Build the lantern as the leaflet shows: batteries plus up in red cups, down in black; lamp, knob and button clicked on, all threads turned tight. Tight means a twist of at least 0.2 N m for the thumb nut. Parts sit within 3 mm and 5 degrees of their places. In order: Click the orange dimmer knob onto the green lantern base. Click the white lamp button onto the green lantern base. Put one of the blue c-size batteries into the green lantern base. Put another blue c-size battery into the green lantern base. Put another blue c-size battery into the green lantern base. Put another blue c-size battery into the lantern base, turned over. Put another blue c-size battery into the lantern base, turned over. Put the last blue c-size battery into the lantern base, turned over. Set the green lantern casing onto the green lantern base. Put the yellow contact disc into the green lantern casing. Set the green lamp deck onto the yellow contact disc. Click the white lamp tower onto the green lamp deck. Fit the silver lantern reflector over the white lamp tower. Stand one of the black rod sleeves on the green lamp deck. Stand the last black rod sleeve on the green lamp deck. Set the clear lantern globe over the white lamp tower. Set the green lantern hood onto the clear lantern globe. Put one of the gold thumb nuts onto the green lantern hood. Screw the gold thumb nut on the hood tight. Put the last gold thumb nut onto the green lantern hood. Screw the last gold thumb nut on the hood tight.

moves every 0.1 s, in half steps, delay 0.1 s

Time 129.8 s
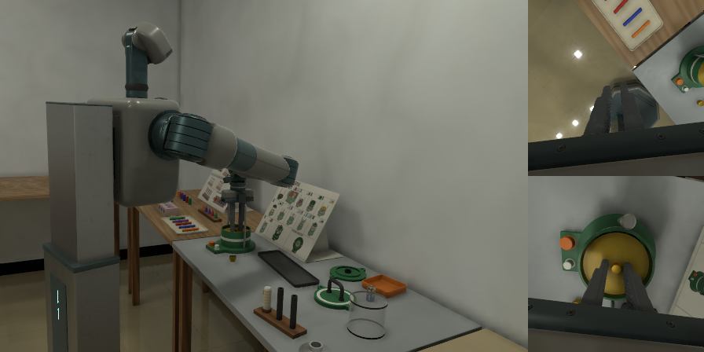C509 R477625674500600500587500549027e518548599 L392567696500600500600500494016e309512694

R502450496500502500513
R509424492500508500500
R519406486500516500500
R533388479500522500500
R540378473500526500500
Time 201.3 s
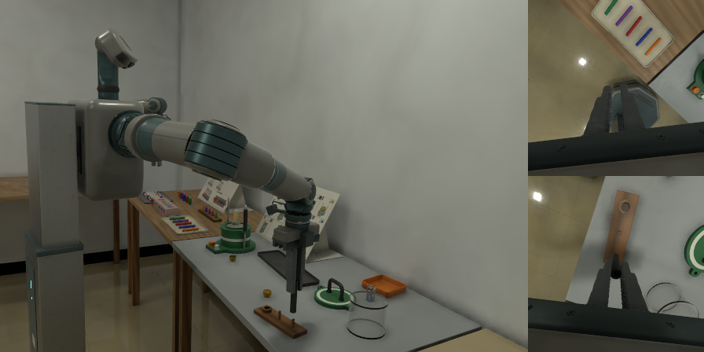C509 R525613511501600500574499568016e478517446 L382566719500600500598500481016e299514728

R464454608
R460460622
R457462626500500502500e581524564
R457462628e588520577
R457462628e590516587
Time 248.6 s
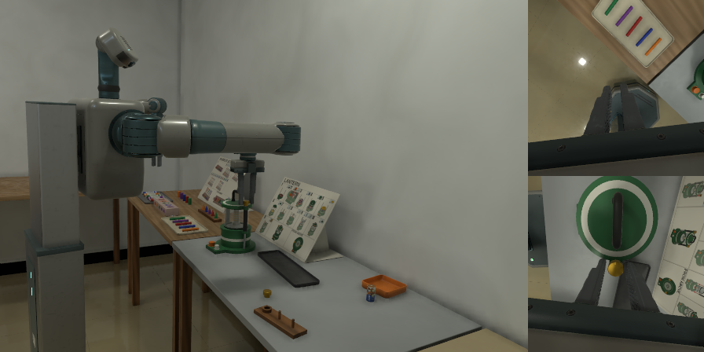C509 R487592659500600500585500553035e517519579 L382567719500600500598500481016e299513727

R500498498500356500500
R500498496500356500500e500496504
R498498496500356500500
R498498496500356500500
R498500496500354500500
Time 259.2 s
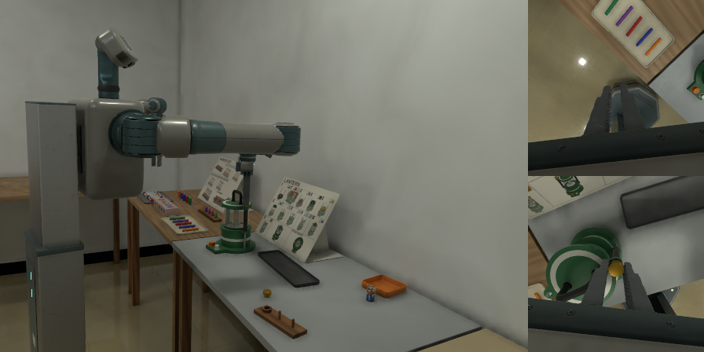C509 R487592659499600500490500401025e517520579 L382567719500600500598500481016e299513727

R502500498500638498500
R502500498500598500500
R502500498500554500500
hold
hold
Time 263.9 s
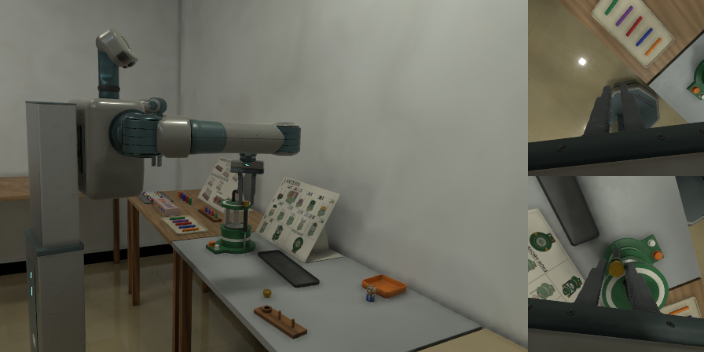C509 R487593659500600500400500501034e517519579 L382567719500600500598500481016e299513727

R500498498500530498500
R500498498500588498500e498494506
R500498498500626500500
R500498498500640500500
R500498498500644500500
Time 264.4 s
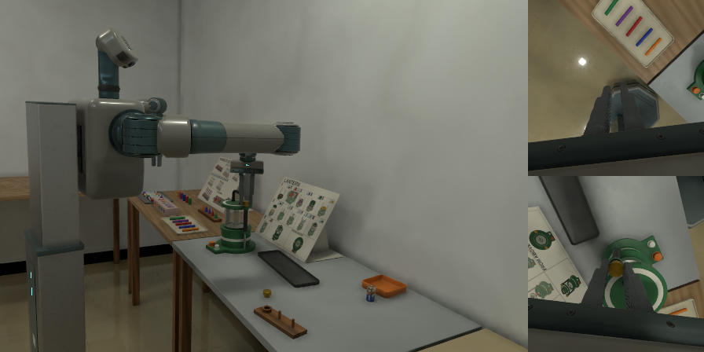C509 R487593659500600500402500518025e517519579 L382567719500600500598500481016e299513727

R500498498500644500500
R500498498500644500500
R500498498500644500500
R500498498500644500500
R500498498500646500500e498500506
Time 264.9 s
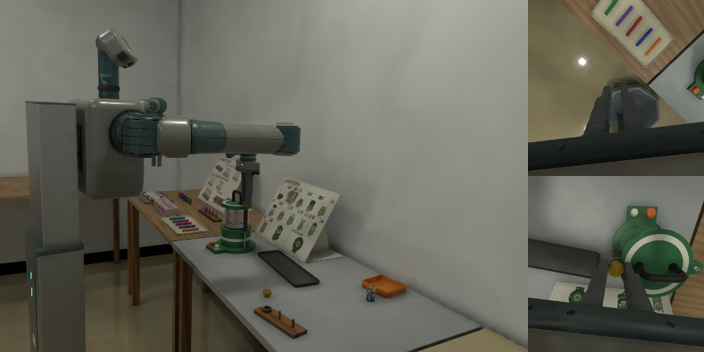C509 R487593659500600500464500593025e517520579 L382567719500600500598500481016e299513727

R500498498500646500500
R500498498500646500500
R500498498500644500500
R500498498500644500500
R500498498500644500500
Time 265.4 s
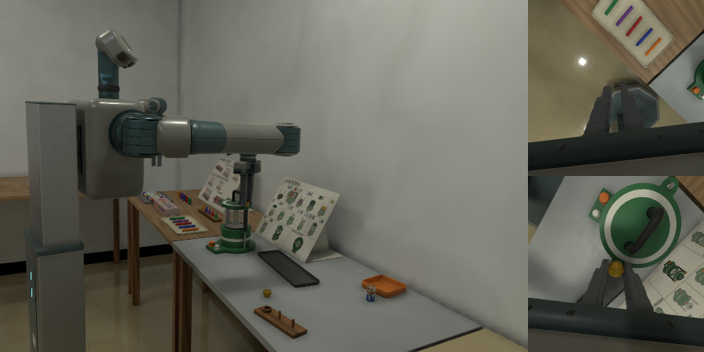C509 R487593659500600500562500578025e517520579 L382567719500600500598500481016e299513727

R500498498500644500500e498498506
R500498498500644500500
R500498498500644500500
R500498498500646500500
R500498498500646500500
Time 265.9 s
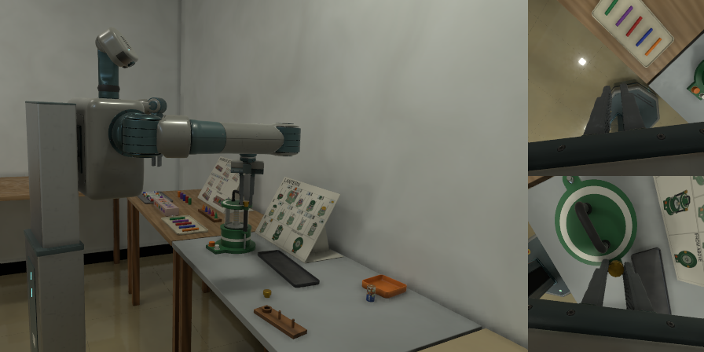C509 R487593659500600500599500487025e517520579 L382567719500600500598500481016e299513727

R500498498500646500500
R500498498500644500500
R500498498500644500500e498498506
R500498498500644500500
R500498498500644500500
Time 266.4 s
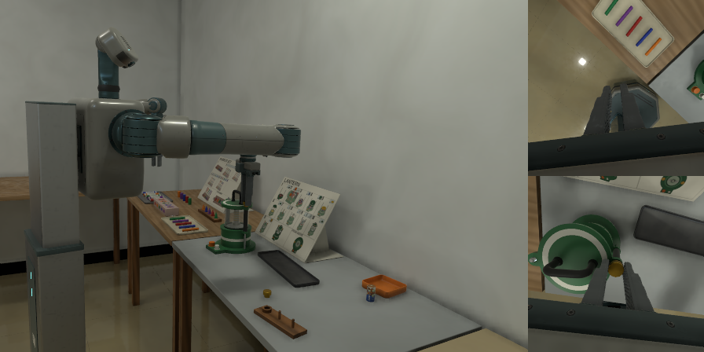C509 R487593659500600500540500408025e517521579 L382567719500600500598500481016e299513727

R500498498500644500500
R500498498500644500500
R500498498500638500500
R500498498500600500500
hold
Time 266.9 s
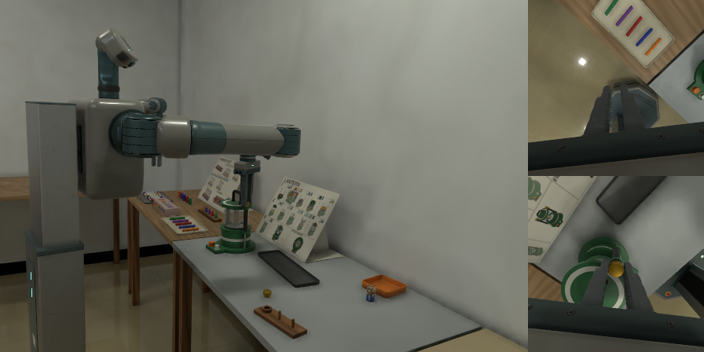C509 R487593659500600500442500418025e517521579 L382567719500600500598500481016e299513727

R500498498500520500500
hold
hold
hold
R500498498500496500510
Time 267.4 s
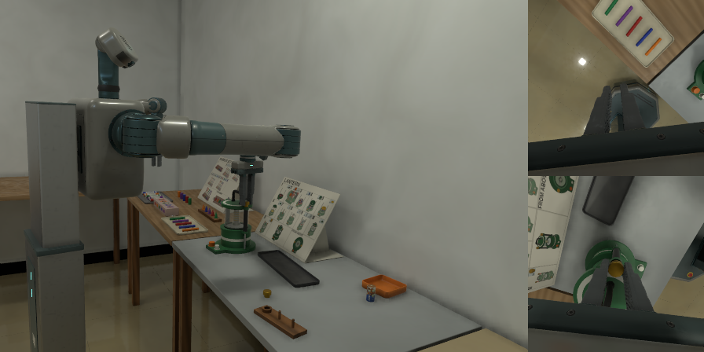C509 R487593659500600500424500435025e517521579 L382567719500600500598500481016e299513727

R498498498498488500500
R498500496498450500500
R498500496500408500500
R498498496500374500500
R498498496500360500500e500494500
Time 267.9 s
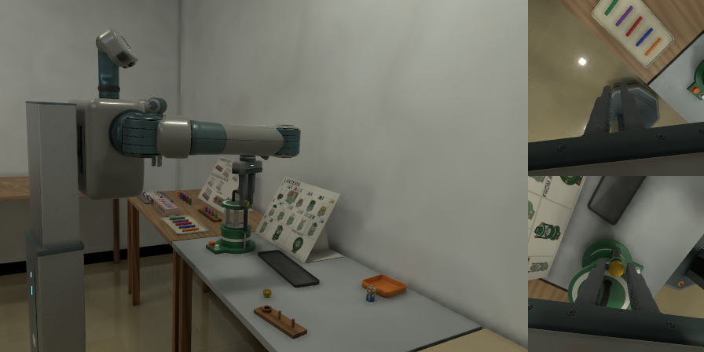C509 R487593659500600500440500420035e517521580 L382567719500600500598500481016e299513727

R498498496500356500500
R500498498500354500500
R500498498502354500500
R500498498502356500500
R500498498502356500500
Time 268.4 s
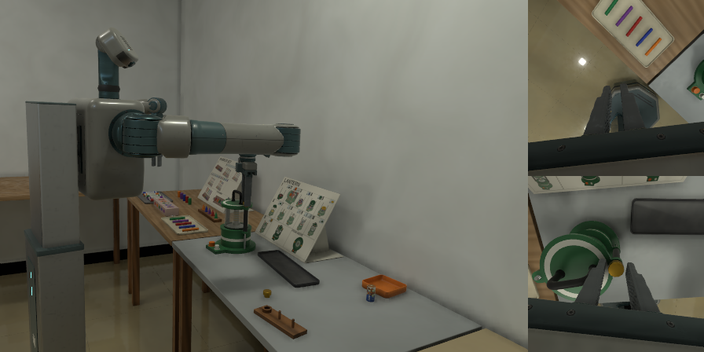C509 R487593659500600500537500407035e517520580 L382567719500600500598500481016e299513727

R498498498500356500500
R498498498500356500500
R498498498500356500500
R500498496500356500500e500496500
R500498496500356500500
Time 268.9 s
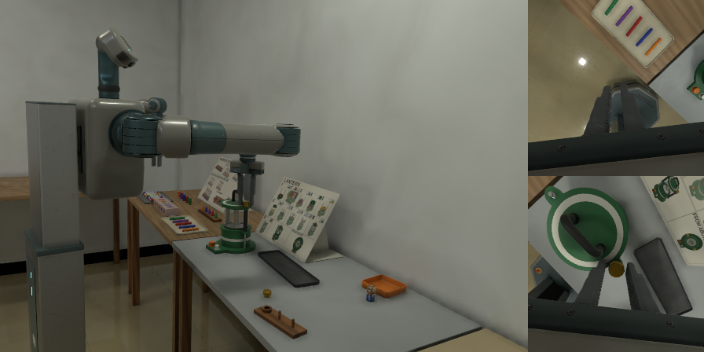C509 R487593659500600500599500484035e517520579 L382567719500600500598500481016e299513727

R500498496500356500500
R500498498500354500500
R500498498500354500500
R500498498500356500500
R498498496500356500500
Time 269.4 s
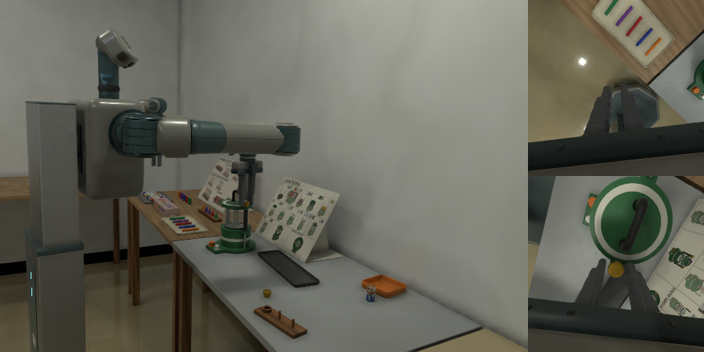C509 R487593659500600500564500577035e517520579 L382567719500600500598500481016e299513727

R498498496500356500500
R500498496500356500500
R500498498500356500500
R500498498500356500500e498494506
R500498498500356500500
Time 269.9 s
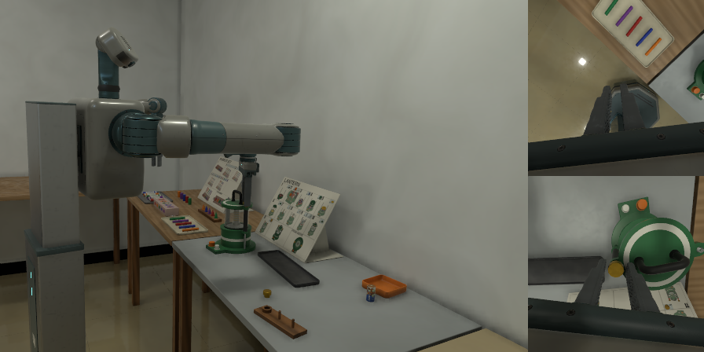C509 R487593659500600500467500595035e517520579 L382567719500600500598500481016e299513727

R500498496500354500500
R500498496500354500500
R500500496500356500500
R498498498500364500465
R498498498500404500500
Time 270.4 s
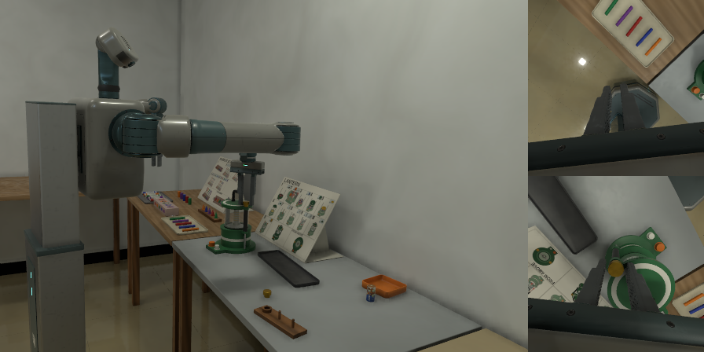C509 R487593659500600500402500520035e517519579 L382567719500600500598500481016e299513727

R498498498500456498500
R498498498500530498500
R498498498500588500500
R498498498500626500500
R498498498500640500500e500498500
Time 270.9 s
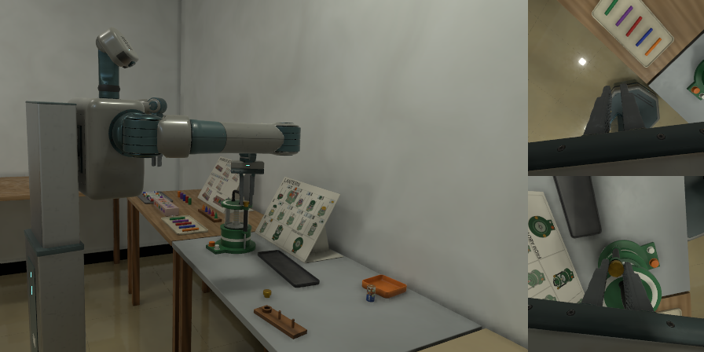C509 R487593659500600500400500499025e517519580 L382567719500600500598500481016e299513727

R498498498500642500500
R498498498500644500500
R498498498500644500500
R498498498500644500500
R498498498500644500500
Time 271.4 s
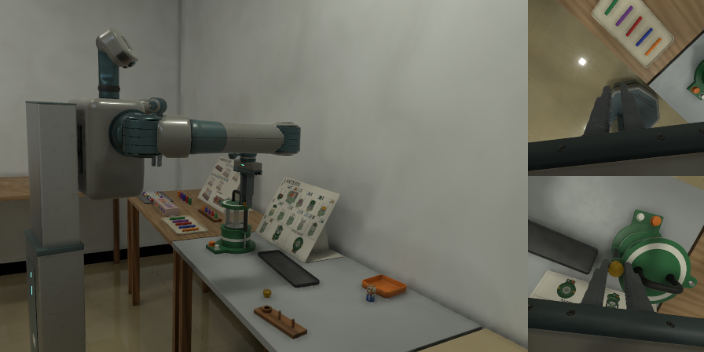C509 R487593659500600500446500584025e517519580 L382567719500600500598500481016e299513727

R498498498500644500500
R498498498500646500500
R498498498500646500500e500498500
R498498498500646500500
R498498498500644500500
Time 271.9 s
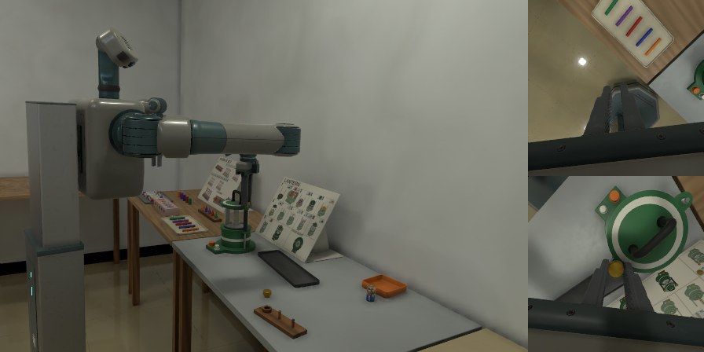C509 R487593659500600500545500589025e517520579 L382567719500600500598500481016e299513727

R498498498500644500500
R498498498500644500500
R498498498502644500500
R498498498502644500500
R498498498502644500500
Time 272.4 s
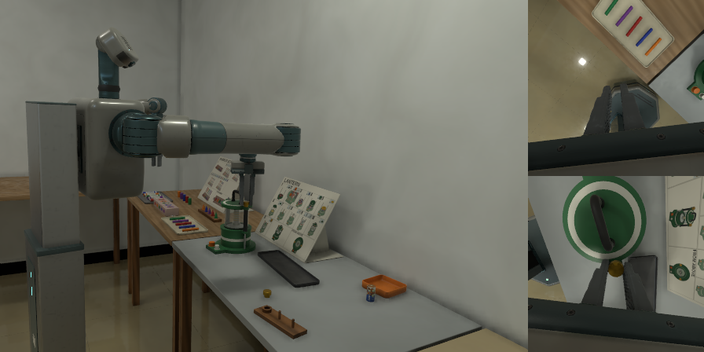C509 R487593659500600500600500508025e517520579 L382567719500600500598500481016e299513727

R498498498500646500500e498498506
R498498498500646500500
R500498498500646500500
R500498498500644500500
R500498498500644500500
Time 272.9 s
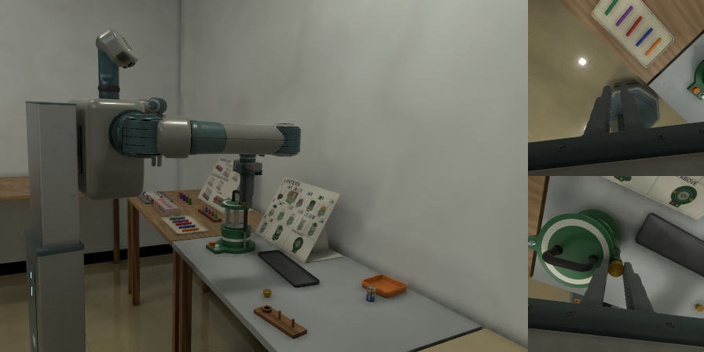C509 R487593659500600500558500418025e517520579 L382567719500600500598500481016e299513727

R500498498500646500500
R498498498500646500500
R500498498500646500500
R500500498500638500500
R500500498500602500500
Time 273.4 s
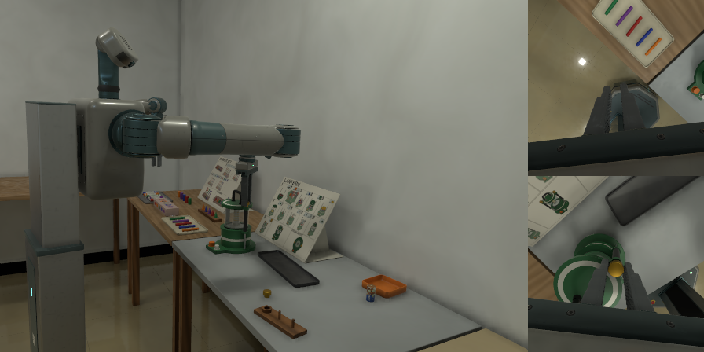C509 R487593659500600500460500408026e517521579 L382567719500600500598500481016e299513727

hold
hold
hold
hold
hold
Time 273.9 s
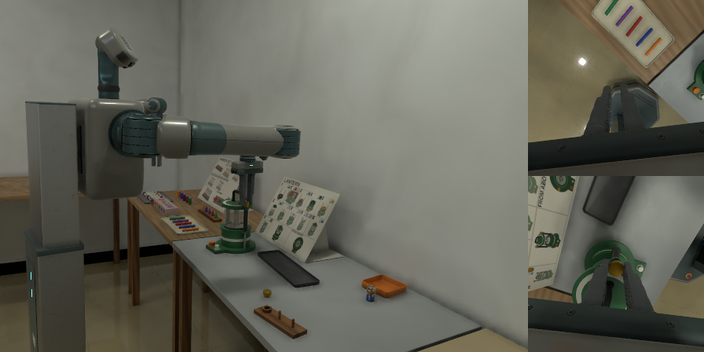C509 R487593659500600500425500434025e517522580 L382567719500600500598500481016e299513727

R500500496500500500510
R500500496500492500500
R500500496502456500500e500496500
R500498496502414500500
R500496496502382500500
R498498498500368500500
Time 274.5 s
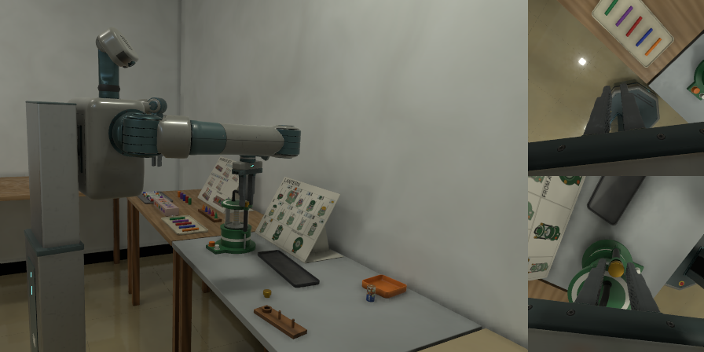C509 R487593659500600500439500420035e517521579 L382567719500600500598500481016e299512727

R498498498500364500500
R498498498500370500465
R500498498502408500500
R500498498502458500500
R500498498502522500500
